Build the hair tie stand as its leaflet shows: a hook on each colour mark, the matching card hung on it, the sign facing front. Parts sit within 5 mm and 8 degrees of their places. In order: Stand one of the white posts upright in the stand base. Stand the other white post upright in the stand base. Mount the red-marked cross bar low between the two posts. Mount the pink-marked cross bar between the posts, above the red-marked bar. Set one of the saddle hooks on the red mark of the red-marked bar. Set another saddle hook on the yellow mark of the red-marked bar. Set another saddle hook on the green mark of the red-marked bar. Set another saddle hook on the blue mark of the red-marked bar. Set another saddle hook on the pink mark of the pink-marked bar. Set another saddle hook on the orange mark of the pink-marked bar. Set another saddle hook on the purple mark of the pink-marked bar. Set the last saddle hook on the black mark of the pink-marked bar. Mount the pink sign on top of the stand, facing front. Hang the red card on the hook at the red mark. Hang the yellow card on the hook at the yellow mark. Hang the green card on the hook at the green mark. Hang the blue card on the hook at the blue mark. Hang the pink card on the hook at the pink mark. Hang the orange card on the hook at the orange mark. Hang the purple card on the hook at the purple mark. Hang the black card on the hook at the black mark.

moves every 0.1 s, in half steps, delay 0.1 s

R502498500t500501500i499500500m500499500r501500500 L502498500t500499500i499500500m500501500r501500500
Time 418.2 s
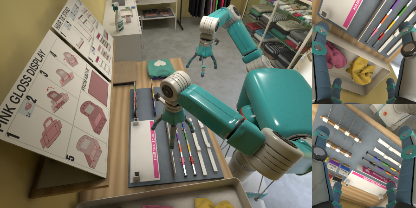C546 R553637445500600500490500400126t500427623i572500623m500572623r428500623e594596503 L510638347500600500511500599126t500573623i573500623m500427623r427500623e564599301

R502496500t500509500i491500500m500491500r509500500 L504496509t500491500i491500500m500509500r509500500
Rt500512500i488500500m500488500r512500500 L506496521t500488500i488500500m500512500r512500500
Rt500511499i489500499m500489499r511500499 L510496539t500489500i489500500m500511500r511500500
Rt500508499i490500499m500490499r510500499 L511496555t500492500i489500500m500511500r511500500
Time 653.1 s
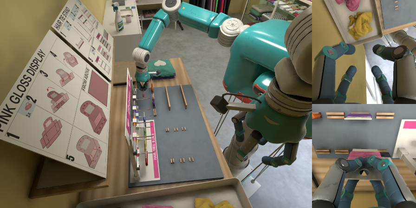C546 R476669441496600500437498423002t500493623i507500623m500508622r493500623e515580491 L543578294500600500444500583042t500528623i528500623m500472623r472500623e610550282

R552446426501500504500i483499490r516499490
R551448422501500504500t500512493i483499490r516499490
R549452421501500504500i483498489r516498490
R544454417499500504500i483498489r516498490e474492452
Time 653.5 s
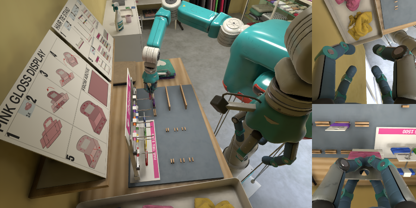C546 R487658425493600501437496422002t500493623i507500623m500508622r493500623e514577488 L543578294500600500444500583042t500528623i528500623m500472623r472500623e610550282

R542456414499500504500i483498489r516498490e470490445
R539460410499498504500i484498489r516498490e468494435
R534466407499498504500i484498489r516498490e468498425
R531472404501500506500i484498490r516498490e468498415
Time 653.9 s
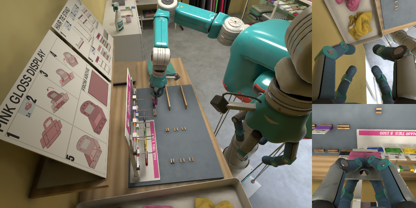C546 R495650406489599500438493422002t500493623i507500623m500508622r493500623e508575477 L543578294500600500444500583042t500528623i528500623m500472623r472500623e610550282

R527476401501500506500i484498490r516498490e472500404
R522482399499500506500i484498490r516498490e478504402
R520488400499500504500i484498490r516498490e485506399
R516494399499498504500i484498490r516498490e492506393
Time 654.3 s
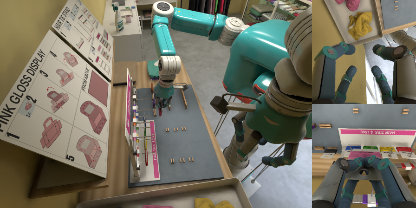C546 R501646384485599501438491422002t500493623i507500623m500508622r493500623e502576456 L543578294500600500444500583042t500528623i528500623m500472623r472500623e610550282

R514500397499498506500i484498490r516498490
R512504398499500506500i484498490r516498490
R510508400499500506500i484498490r516498490
R500512408499500506500i484498490r516498490
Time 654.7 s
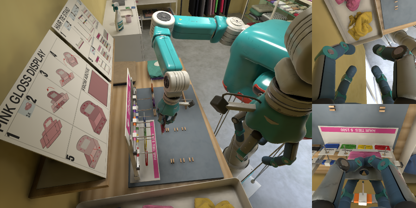C546 R503647361482598501439489422002t500493623i507500623m500508622r493500623e501578433 L543578294500600500444500583042t500528623i528500623m500472623r472500623e610550282

R486514423500498508500i484498490r516498490
R474512452498498509500i484498490r516498490
R469508480498500509500i484498490r516498490
R481502496i484498490r516498490
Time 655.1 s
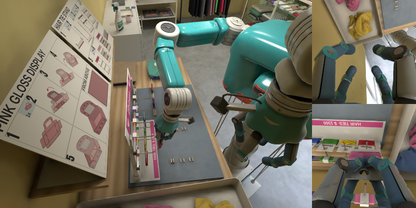C546 R499650347476597500440486421002t500493623i507500623m500508622r493500623e505582418 L543578293500600500444500583042t500528623i528500623m500472623r472500623e610550282

Ri484498490r516497490
Ri484497490r516497490
Ri484497490m500487492r516497490
R498498502i484497490r516497490
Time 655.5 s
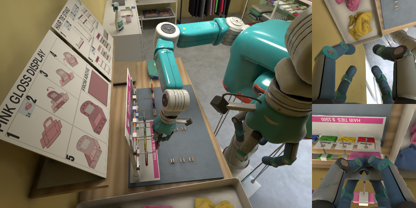C546 R497650347475597500440485421002t500493623i507500623m500508622r493500623e505582417 L543578294500600500444500583042t500528623i528500623m500472623r472500623e610550282

R490496500498496502500i484497490r516497490
R479494498496492503500i484497490r516497490
R473496497496492501500i484497490r516497490
R473498497i484497490r516497490
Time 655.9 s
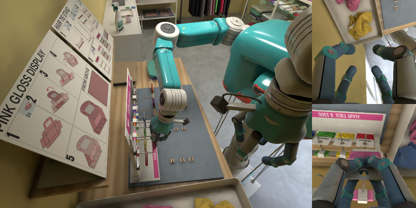C546 R494650346474597498443483420002t500493623i507500623m500508622r493500623e505582418 L543578294500600500444500583042t500528623i528500623m500472623r472500623e610550282

R471500498498498502500i484497490r516497490e500498502
R471502498499498506500i484497490r516497490
R465500499498500509500i484497490r516497490
R463498497498500509500i484497490r516497490
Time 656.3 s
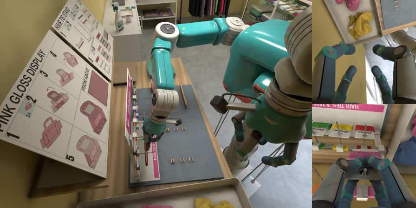C546 R487651345471596496445481419002t500493623i507500623m500508622r493500623e505583418 L543578294500600500444500583042t500528623i528500623m500472623r472500623e610550282

R473500499499500506500i484497490r516497490
R488502500501500504500i484497490r516497490
R496500501i484497490m500487493r516497490
Rt500512492i484497490r516497490
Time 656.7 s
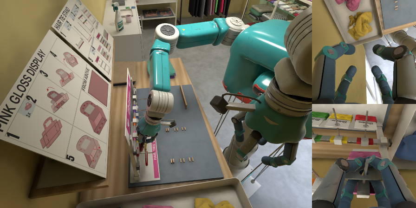C546 R481651345468595496446478419002t500493623i507500623m500508622r493500623e505584417 L543578294500600500444500583042t500528623i528500623m500472623r472500623e610550282

Ri484497490r516497490
Ri484497490r516497490
Rt500509495i487498493m500490495r513498493
Rt500503499i496499498m500497499r504499498
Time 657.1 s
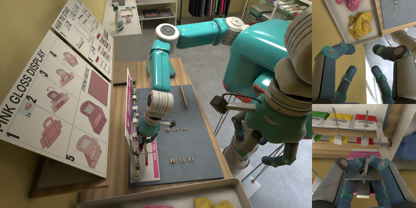C546 R481652345468595496446478419002t500493623i507500623m500508623r493500623e505584417 L543578294500600500444500583042t500528623i528500623m500472623r472500623e610550282

Rt500499500i501500500m500501500r499500500
Rt500498500i502500500m500502500r498500500
Rt500497499i503500499m500503499r497500499
Rt500496499i504500499m500504499r496500499
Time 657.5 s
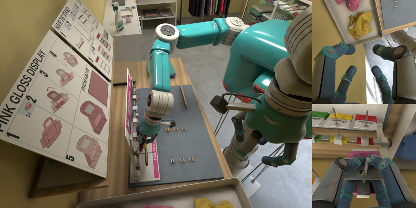C546 R481652345468595496446478419006t500491623i509500624m500510623r490500624e505584417 L543578294500600500444500583042t500528623i528500623m500472623r472500623e610550282

Rt500492500i508500500m500508500r492500500
Rt500494500r494500500
Rm500503501
Rt500499500i502500500
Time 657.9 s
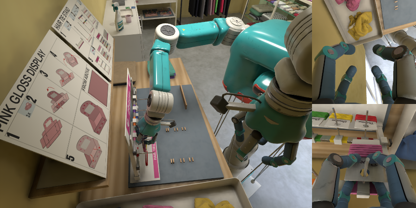C546 R481652345468595496446478419020t500484623i516500623m500517623r484500623e505584417 L543578294500600500444500583042t500528623i528500623m500472623r472500623e610550282

hold
hold
hold
hold
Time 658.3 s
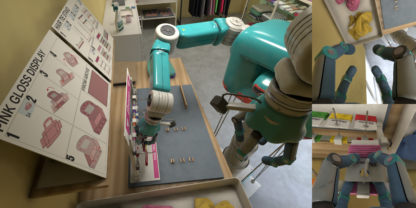C546 R481652345468595496446478419020t500483623i517500623m500517623r483500623e505584417 L543578294500600500444500583042t500528623i528500623m500472623r472500623e610550282

hold
hold
R504482501t500497500i503500500m500503500r497500500
R506466501
R510450500
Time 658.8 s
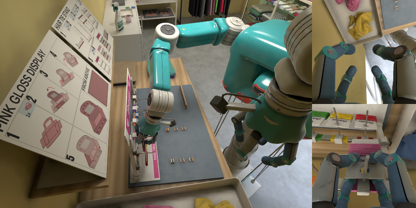C546 R482649345468595496446478419023t500482623i518500623m500518623r482500623e505583417 L543578294500600500444500583042t500528623i528500623m500472623r472500623e610550282

R511440506
R513440534500500498500
R513448563499502496500
R510466590501502494500e486468582
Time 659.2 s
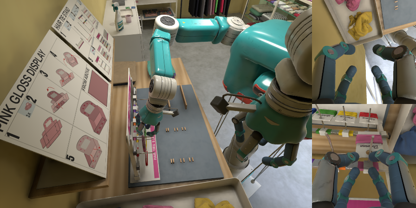C546 R484638349468595496446478419026t500480623i520500623m500519623r480500623e504577421 L543578293500600500444500583042t500528623i528500623m500472623r472500623e610550282

R509484604501502494500
R508494609501502494500
R508500609500502492500
R506506609500502492500
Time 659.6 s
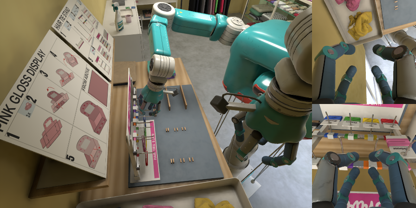C546 R486635371473596496443481420026t500480623i520500623m500519623r480500623e501572442 L543578294500600500444500583042t500528623i528500623m500472623r472500623e610550282

R504510609500500492500
R504514607502500491500
R503516605503502493500e527494592
R501520606501502494500
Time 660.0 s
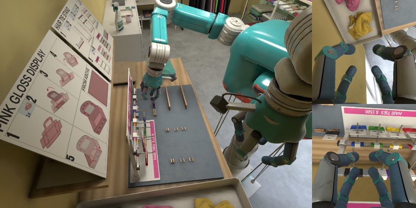C546 R486638395478598497442485420026t500480623i520500623m500519623r480500623e504572465 L543578294500600500444500583042t500528623i528500623m500472623r472500623e610550282

R499524606500502492500
R499530606500502492500
R499532604501502494500
R501534604503502493500
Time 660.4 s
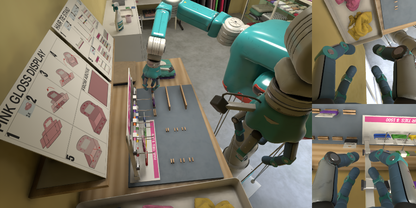C546 R486644418483599497440488421026t500480623i520500623m500519623r480500623e513572484 L543578294500600500444500583042t500528623i528500623m500472623r472500623e610550282

R501536602503502493500
R498538600501500494500
R498540600500500492500
R498542600500502492500
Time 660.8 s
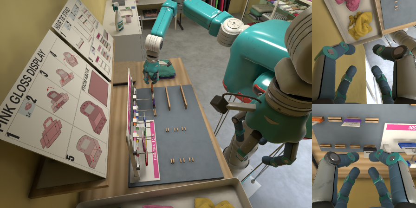C546 R486653440488599498439491421026t500480623i520500623m500519623r480500623e523572498 L543578294500600500444500583042t500528623i528500623m500472623r472500623e610550282

R498544600501502494500
R500544598501502494500
R500546598501502494500
R499548596500502492500
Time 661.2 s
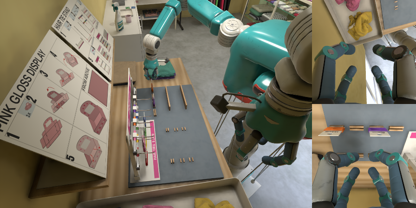C546 R485663461494600499437495422026t500480623i520500623m500519623r480500623e531571505 L543578294500600500444500583042t500528623i528500623m500472623r472500623e610550282

R501550594502502491500
R500556582
R501562563501500496500
R501556535
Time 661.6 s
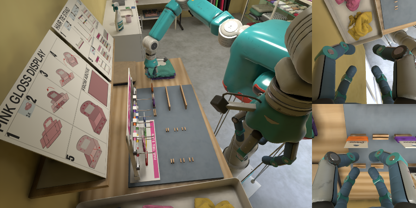C546 R485675480498600500436499423026t500480623i520500623m500519623r480500623e533572506 L543578294500600500444500583042t500528623i528500623m500472623r472500623e610550282

R500542512
R500522502
R502506500
hold
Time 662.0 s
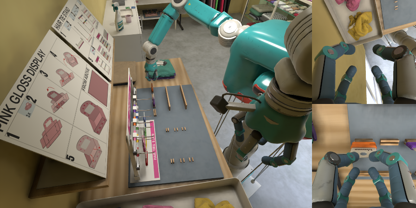C546 R485683482500600500436499423026t500480623i520500623m500519623r480500623e529576505 L543578294500600500444500583042t500528623i528500623m500472623r472500623e610550282

hold
R500512502t500501500m500499500
R498528502500500498500t500503499i494500498m500494498r505500498
R500540502t500502500i498500500m500498500r502500500e474520481
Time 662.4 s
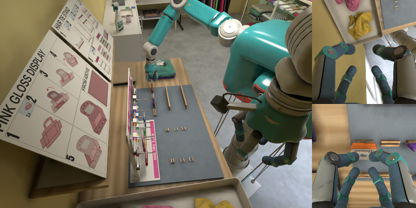C546 R485686483500600500436500423025t500481623i520500623m500519623r481500623e528577504 L543578294500600500444500583042t500528623i528500623m500472623r472500623e610550282

R500546500t500503499i495500498m500494498r505500498
R500538498t500500501i501500501m500501501r499500501
R504530501m500502501r499500501
R502514502
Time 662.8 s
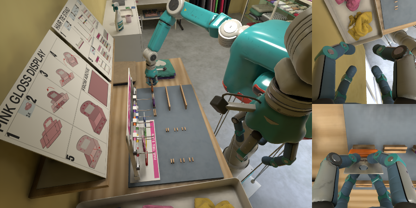C546 R485695483501600500436500423019t500483623i517500622m500515622r484500622e523581500 L543578294500600500444500583042t500528623i528500623m500472623r472500623e610550282

hold
hold
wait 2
R500498500
R498496500
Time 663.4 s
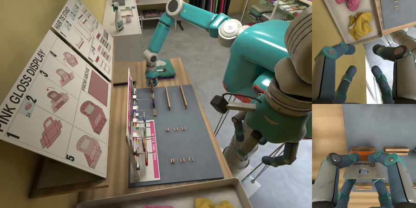C546 R485696483501600500436500423022t500482623i518500623m500518623r482500623e522583500 L543578294500600500444500583042t500528623i528500623m500472623r472500623e610550282

hold
hold
hold
Rt500506500i495500500m500495500r505500500
R502498500
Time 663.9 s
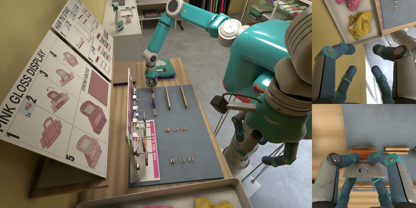C546 R485696483500600499436500423022t500482623i518500623m500517623r482500623e522583500 L543578294500600500444500583042t500528623i528500623m500472623r472500623e610550282

Rt500506500i495500500m500494500r505500500
Rt500506500i495500500m500494500r505500500
Rt500506500i495500500m500494500r505500500
Rt500506500i494500500m500494500r505500500
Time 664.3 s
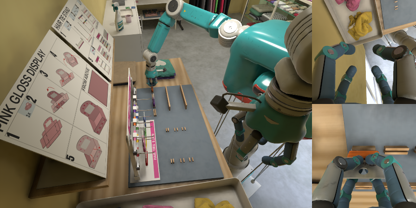C546 R485696483500600500436500423007t500490624i512500623m500511624r488500623e522583500 L543578294500600500444500583042t500528623i528500623m500472623r472500623e610550282

Rt500501499i494500499m500497499r506500499
Ri494500500m500499499r501500500
Rt500506497i495500497m500493496r506500497
Rt500511495i489500493m500486493r511500493
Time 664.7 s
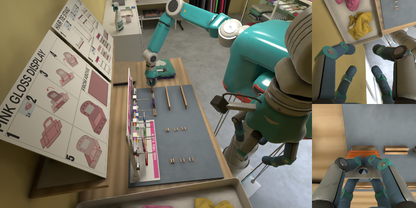C546 R485696483500600499436500423005t500491624i508500625m500510624r490500624e522583500 L543578294500600500444500583042t500528623i528500623m500472623r472500623e610550282

Rt500514493i484500489m500481489r517500489
Rt500514492i483500489m500481489r517500489
Rr516500490
Rt500513493
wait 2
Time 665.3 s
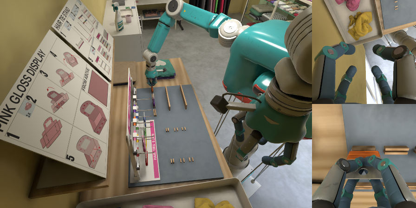C546 R485696483501600500436500423001t500493624i507500623m500507623r492500623e522583500 L543578294500600500444500583042t500528623i528500623m500472623r472500623e610550282

R500486502
R500474502
R502464502
R502460500
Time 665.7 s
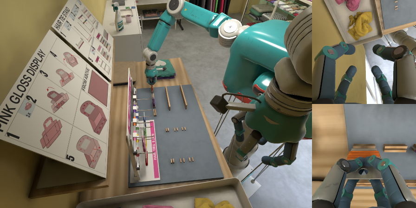C546 R485693483500600500436500423001t500494624i507500623m500507623r492500623e523581501 L543578294500600500444500583042t500528623i528500623m500472623r472500623e610550282

R500462500
R500472500
R502484502
hold
